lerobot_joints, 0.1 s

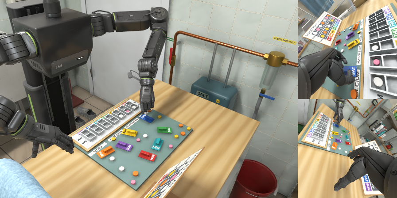R joints 118 81 -118 102 120 -61 -47, 465 -344 160, 0 0 -100, 50 87 0, 81, tips 13 -10 103, 18 89 104, 3 90 105, -11 90 102, -24 88 86. L joints 102 47 -123 119 65 -31 32, 461 99 46, -1 0 -100, -61 79 1, 12, tips 14 -22 91, 14 -57 91, 6 -36 61, -8 -34 54, -18 -33 48. Torso joints 700. Base. Camera 967 -589 699, -47 68 -57, 80 60 5
{"right_j1.pos": 117.9, "right_j2.pos": 80.7, "right_j3.pos": -118.0, "right_j4.pos": 102.4, "right_j5.pos": 120.0, "right_j6.pos": -61.0, "right_j7.pos": -46.6, "right_grip.pos": 100, "right_thumb_x.pos": 12.6, "right_thumb_y.pos": -10.4, "right_thumb_z.pos": 103.3, "right_index_x.pos": 17.7, "right_index_y.pos": 89.0, "right_index_z.pos": 104.3, "right_middle_x.pos": 3.3, "right_middle_y.pos": 89.6, "right_middle_z.pos": 105.3, "right_ring_x.pos": -10.5, "right_ring_y.pos": 89.9, "right_ring_z.pos": 102.2, "right_little_x.pos": -23.7, "right_little_y.pos": 87.9, "right_little_z.pos": 85.7, "left_j1.pos": 101.8, "left_j2.pos": 47.5, "left_j3.pos": -123.1, "left_j4.pos": 118.6, "left_j5.pos": 65.2, "left_j6.pos": -30.9, "left_j7.pos": 31.8, "left_grip.pos": 14, "left_thumb_x.pos": 14.3, "left_thumb_y.pos": -22.2, "left_thumb_z.pos": 90.6, "left_index_x.pos": 14.3, "left_index_y.pos": -56.6, "left_index_z.pos": 91.5, "left_middle_x.pos": 5.5, "left_middle_y.pos": -36.2, "left_middle_z.pos": 61.0, "left_ring_x.pos": -8.4, "left_ring_y.pos": -34.1, "left_ring_z.pos": 53.5, "left_little_x.pos": -18.2, "left_little_y.pos": -33.0, "left_little_z.pos": 48.5, "t1.pos": 699.7, "forward.pos": 0.0, "left.pos": 0.0, "turn_left.pos": 0.0}

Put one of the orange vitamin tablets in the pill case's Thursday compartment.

{"right_j1.pos": 118.2, "right_j2.pos": 80.8, "right_j3.pos": -117.8, "right_j4.pos": 102.4, "right_j5.pos": 120.0, "right_j6.pos": -61.4, "right_j7.pos": -46.4, "right_grip.pos": 100, "right_thumb_x.pos": 12.5, "right_thumb_y.pos": -10.3, "right_thumb_z.pos": 103.3, "right_index_x.pos": 17.8, "right_index_y.pos": 89.0, "right_index_z.pos": 104.3, "right_middle_x.pos": 3.3, "right_middle_y.pos": 89.6, "right_middle_z.pos": 105.3, "right_ring_x.pos": -10.6, "right_ring_y.pos": 89.9, "right_ring_z.pos": 102.2, "right_little_x.pos": -23.7, "right_little_y.pos": 87.8, "right_little_z.pos": 85.8, "left_j1.pos": 101.1, "left_j2.pos": 44.9, "left_j3.pos": -121.9, "left_j4.pos": 103.1, "left_j5.pos": 88.4, "left_j6.pos": -28.0, "left_j7.pos": 6.4, "left_grip.pos": 15, "left_thumb_x.pos": 14.4, "left_thumb_y.pos": -22.1, "left_thumb_z.pos": 90.6, "left_index_x.pos": 14.2, "left_index_y.pos": -56.8, "left_index_z.pos": 91.4, "left_middle_x.pos": 5.5, "left_middle_y.pos": -36.3, "left_middle_z.pos": 61.2, "left_ring_x.pos": -8.4, "left_ring_y.pos": -34.1, "left_ring_z.pos": 54.9, "left_little_x.pos": -18.0, "left_little_y.pos": -33.1, "left_little_z.pos": 48.5, "t1.pos": 697.4, "forward.pos": -0.1, "left.pos": 0.0, "turn_left.pos": 0.0}
